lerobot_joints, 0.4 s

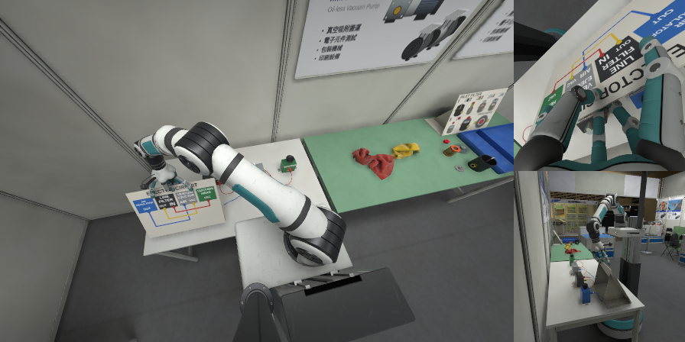R joints -48 60 67 12 64 42, 447 503 255, -26 0 -97, 97 0 -26, 0, tips 0 -6 145, 89 -29 145, 5 7 145, -6 6 146, -89 -29 145. Torso joints 946. Base. Camera 8 176 1026, 50 -11 -86, -21 -98 0
{"j1.pos": -48.0, "j2.pos": 59.7, "j3.pos": 66.6, "j4.pos": 12.4, "j5.pos": 64.4, "j6.pos": 41.6, "grip.pos": 0, "thumb_x.pos": 0.0, "thumb_y.pos": -5.9, "thumb_z.pos": 145.1, "index_x.pos": 88.9, "index_y.pos": -28.7, "index_z.pos": 144.8, "middle_x.pos": 4.9, "middle_y.pos": 6.9, "middle_z.pos": 145.3, "ring_x.pos": -6.0, "ring_y.pos": 6.5, "ring_z.pos": 146.2, "little_x.pos": -89.0, "little_y.pos": -28.8, "little_z.pos": 144.7, "t1.pos": 945.9, "forward.pos": 0.0, "left.pos": 0.0, "turn_left.pos": 0.0}

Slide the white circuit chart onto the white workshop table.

{"j1.pos": -48.1, "j2.pos": 59.9, "j3.pos": 66.5, "j4.pos": 12.2, "j5.pos": 64.1, "j6.pos": 41.8, "grip.pos": 0, "thumb_x.pos": 0.0, "thumb_y.pos": -7.1, "thumb_z.pos": 145.1, "index_x.pos": 89.0, "index_y.pos": -28.7, "index_z.pos": 144.7, "middle_x.pos": 4.9, "middle_y.pos": 8.0, "middle_z.pos": 145.3, "ring_x.pos": -6.1, "ring_y.pos": 7.5, "ring_z.pos": 146.3, "little_x.pos": -89.1, "little_y.pos": -28.7, "little_z.pos": 144.6, "t1.pos": 945.7, "forward.pos": 0.1, "left.pos": 0.1, "turn_left.pos": 0.0}
